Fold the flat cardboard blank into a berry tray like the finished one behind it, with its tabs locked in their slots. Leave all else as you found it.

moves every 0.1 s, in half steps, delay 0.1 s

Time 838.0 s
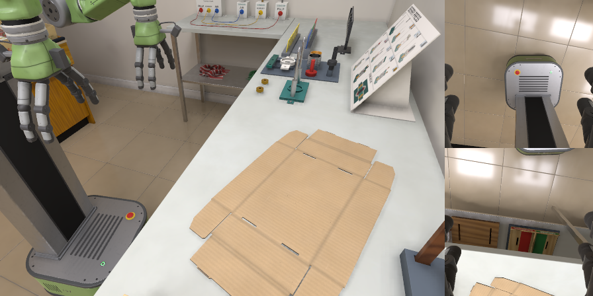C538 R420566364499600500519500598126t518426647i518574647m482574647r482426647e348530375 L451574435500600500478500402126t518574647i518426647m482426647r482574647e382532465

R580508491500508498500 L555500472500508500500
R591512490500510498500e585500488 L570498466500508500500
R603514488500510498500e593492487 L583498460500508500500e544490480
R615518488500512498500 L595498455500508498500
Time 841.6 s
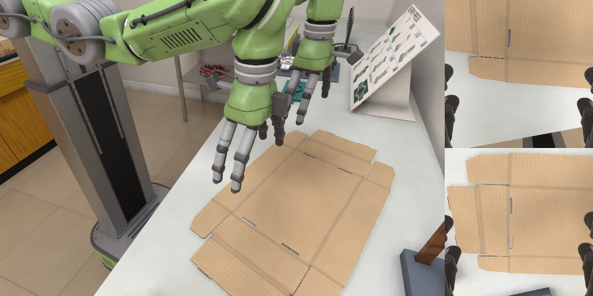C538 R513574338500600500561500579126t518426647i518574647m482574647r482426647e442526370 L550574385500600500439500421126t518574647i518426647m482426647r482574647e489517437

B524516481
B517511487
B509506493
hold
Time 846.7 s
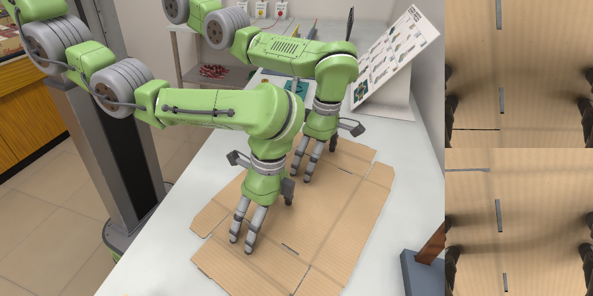C538 R519612334501600499565500576126t518425646i518574647m482574647r482425646e450554370 L558612379501600499435500424126t519575646i518425646m482425646r482575646e502544433

R491516555501486502500t500503501r500502501 L468518571502486503500m500502501r500498501
R491516562501484502500r500503501 L465518580502486503500t500498501i500502501m500503501r500497501
R491516557499486503500t500504502 L465518577502486503500
R492516545499488503500t500505502r500504502 L470518563502488503500t499497501i500503501m500504502r500496502
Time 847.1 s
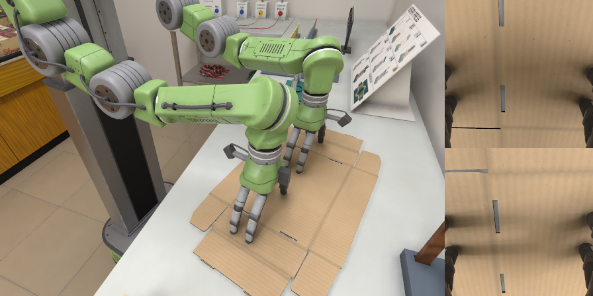C538 R518613342501600500558499582126t518423645i518575646m482574647r482424646e448556374 L553612391501600499442500418126t519575646i518425646m482424646r482576646e495551443

R494514532502492503500i500498501r500504502 L478516544502490503500
R495500519502494503500 L487502524i500503501m500504502
R496484509501498502500t501505502 L492486514i500503501m500505502r500495502
R498468504i500497501r500504501 L495470508t500497501i500503501r500495502
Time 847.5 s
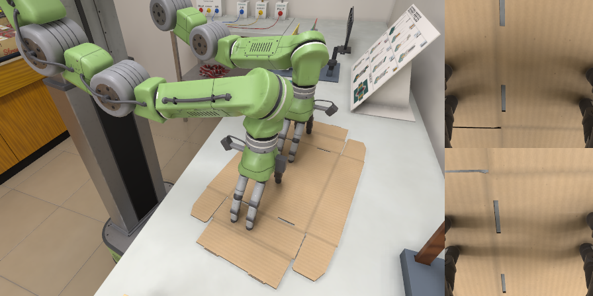C538 R517612348500600500552500585126t518425646i518575646m482575646r482425646e446557377 L549612399501600500448500415126t518575646i518425646m482425646r482576646e490555449

R498458504t500501500i500499500r500501500 L497460502t500499501m500502501r500498501
R495468503t500498499r500499499 L495470503t500501500i500499500m500498500r500501500
Ri500501500 Lm500497499r500502499
Rt500498499i500501500r500498499 Lm500498499r500502499
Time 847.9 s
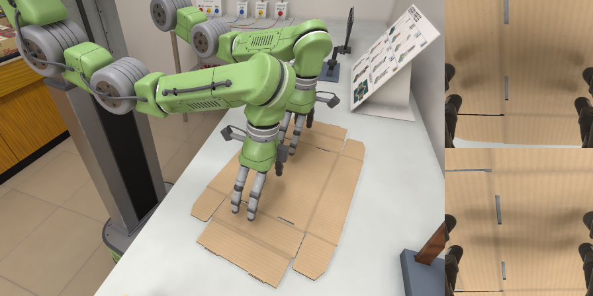C538 R518606349501600500552500585126t519428647i518573647m482574646r482428647e446555378 L549606400500600500448500415126t518573647i518428647m482428648r482572648e490553450

hold
Rr500499500
hold
R497496502 L496498500
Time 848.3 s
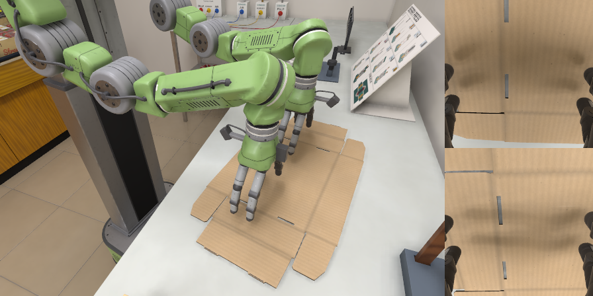C538 R517606349500600500552500585126t519426646i518574647m482574646r482426646e446555377 L549606400500600500448500415126t518574647i518426647m482426647r482574647e490553450

L496496500
hold
hold
hold
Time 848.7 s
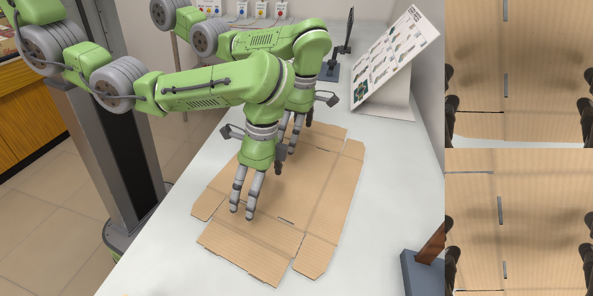C538 R517606349500600500552500585126t519426646i518574647m482574646r482426646e446555377 L548606400500600500448500415126t518574647i518426647m482426647r482574647e490553450

R487498498503500501500t500506500i500494500m500494500r500506500 L496498512t500495500i500505500m500506500r500495500
R476496496t500512500i500489500m500489500r500511500 L492496521499500503500t500489500i500511500m500511500r500489500
R469494495504500502500t500512500i500489500m500488500r500512500 L489494528499500505500t500489500m500511500r500489500
R470494497504500502500t500510500i500490500m500489500r500511500 L489494528t500491499i500510499m500510499r500490499
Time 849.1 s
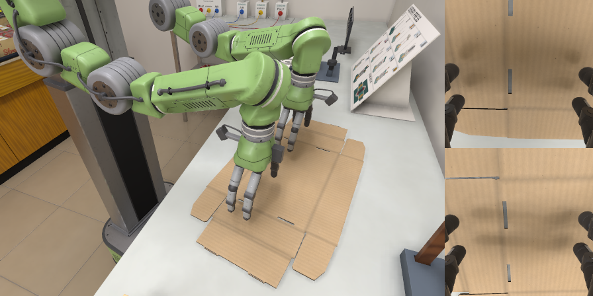C538 R514606348500600501552499585114t519435647i518566647m482566647r482434647e445556377 L548606403498600500448499415116t518566647i518434648m482434647r482566647e489553451

R472494496504500502500t500506500i500489500m500489500r500511500 L491496527500500504500t500494499i500510499m500510499r500490499
R471496494504500502500t500504500i500489500m500489500r500511500 L492498526500502504500t500495500i500510500m500511500r500489500
R472496496504500502500t500504500i500490500m500489500r500511500 L492496526500500504500t500495500i500511500m500512500r500488500
R470498497504500502500t500506500i500489500m500489499r500511499 L492496526500500504500t500493500i500512499m500512498r500488498
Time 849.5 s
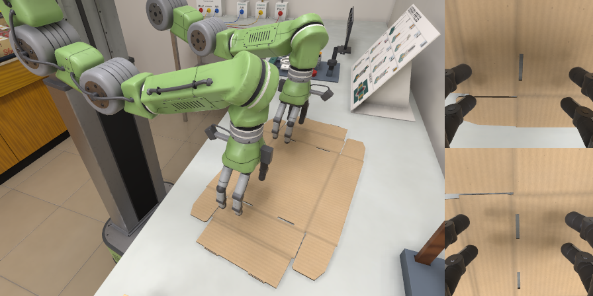C538 R509605347498600504552497585094t519443647i518553647m482553647r482447647e441556377 L546605408495600499447497415096t518557647i518446647m482447647r482553647e488553454

R472496496504500502500t500508500i500489496m500489494r500511494 L491496527500500504500t500492500i500511496m500512494r500488495
R471496494504500502500t500508500i500489492m500488490r500512490 L491496527500502504500t500492500i500512490m500513488r500488488
R471496494504500502500t500509498i500488485m500488485r500512485 L491494527500500504500t500492499i500513485m500512486r500488486
R471494494504500502500t500509495i500491487m500496493r500504493 L492494526500500504500t500491496i500506492m500504493r500496493
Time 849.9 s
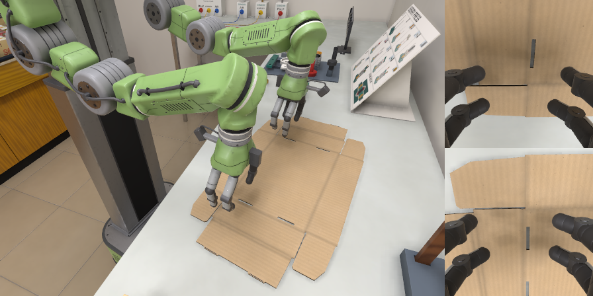C538 R503604346497600507552496585070t519452647i518539642m482538640r482462640e438556377 L544604413492600499447495415071t518548647i518462640m482464638r482537639e486553457

R472496496504500502500t500509492i500497493m500496493r500504493 L491496527500500504500t500491492i500504494m500503495r500496495
R472496496504500502500t500509489i500498497 L492496526500500504500t500491489i500502497
R472496496504500502500t500504493 L491496527500500504500t500493491i500502497r500498497
R471496494504500502500t500503495i500499499 L492496526500502504500t500497495
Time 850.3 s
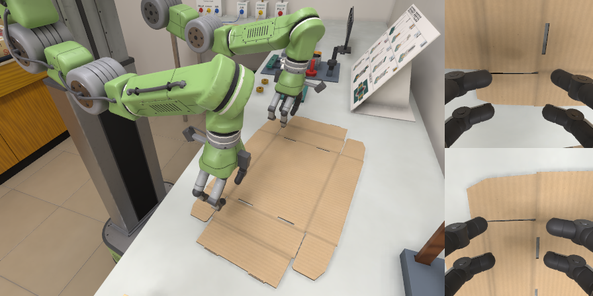C538 R497603345496599510552494585051t519465637i518532632m482532631r482468631e434555377 L543604419489599499447494415052t518536637i518468632m482468631r482531632e485552460

R472496496504500502500t500502496 L491496527500502504500t500498496
R469496495504500502500t500504496 L491496527500500504500t500497497
R472496496505500501500t500503501i500494498m500494499r500506499 L491496527500500504500t500497501i500505498m500505498r500495499
R472496496505500501500t500500501i500500499m500500501r500500501 L492496526500500504500t500500501i500499500m500500499r500501500
